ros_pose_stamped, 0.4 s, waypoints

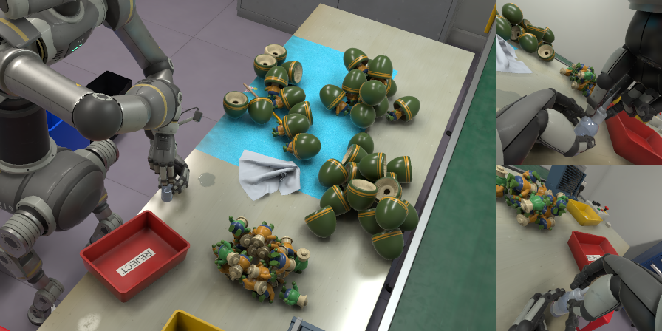R 589 -86 827, 8 0 -100, 37 -93 3, 15, tips 12 26 104, 20 51 105, 6 56 105, -8 36 47, -19 35 43. L 586 -83 789, 17 -95 -25, -98 -18 -1, 21, tips 14 -21 105, 21 -55 106, 5 -55 106, -9 -36 47, -18 -35 43. Camera 1159 -1114 1959, -25 70 -67, 90 43 11
right_pose: {position: {x: 0.5890, y: -0.0859, z: 0.8271}, orientation: {x: 0.981, y: 0.190, z: 0.040, w: 0.006}}
right_gripper: {position: 0.0150}
right_thumb: {thumb_x: 0.0117, thumb_y: 0.0259, thumb_z: 0.1040}
right_index: {index_x: 0.0196, index_y: 0.0507, index_z: 0.1047}
right_middle: {middle_x: 0.0059, middle_y: 0.0563, middle_z: 0.1049}
right_ring: {ring_x: -0.0081, ring_y: 0.0360, ring_z: 0.0467}
right_little: {little_x: -0.0185, little_y: 0.0353, little_z: 0.0430}
left_pose: {position: {x: 0.5862, y: -0.0829, z: 0.7895}, orientation: {x: 0.605, y: -0.510, z: 0.470, w: 0.390}}
left_gripper: {position: 0.0213}
left_thumb: {thumb_x: 0.0141, thumb_y: -0.0213, thumb_z: 0.1050}
left_index: {index_x: 0.0208, index_y: -0.0552, index_z: 0.1055}
left_middle: {middle_x: 0.0047, middle_y: -0.0553, middle_z: 0.1059}
left_ring: {ring_x: -0.0086, ring_y: -0.0358, ring_z: 0.0467}
left_little: {little_x: -0.0183, little_y: -0.0348, little_z: 0.0431}

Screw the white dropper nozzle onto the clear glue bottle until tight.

right_pose: {position: {x: 0.5879, y: -0.0855, z: 0.8274}, orientation: {x: 0.869, y: 0.488, z: 0.064, w: -0.038}}
right_gripper: {position: 0.0243}
right_thumb: {thumb_x: 0.0118, thumb_y: 0.0208, thumb_z: 0.1040}
right_index: {index_x: 0.0197, index_y: 0.0566, index_z: 0.1047}
right_middle: {middle_x: 0.0064, middle_y: 0.0594, middle_z: 0.1049}
right_ring: {ring_x: -0.0081, ring_y: 0.0350, ring_z: 0.0497}
right_little: {little_x: -0.0180, little_y: 0.0343, little_z: 0.0455}
left_pose: {position: {x: 0.5866, y: -0.0825, z: 0.7847}, orientation: {x: 0.608, y: -0.511, z: 0.465, w: 0.391}}
left_gripper: {position: 0.0078}
left_thumb: {thumb_x: 0.0161, thumb_y: -0.0547, thumb_z: 0.0906}
left_index: {index_x: 0.0178, index_y: -0.0386, index_z: 0.0995}
left_middle: {middle_x: 0.0047, middle_y: -0.0382, middle_z: 0.0979}
left_ring: {ring_x: -0.0087, ring_y: -0.0360, ring_z: 0.0463}
left_little: {little_x: -0.0180, little_y: -0.0348, little_z: 0.0432}
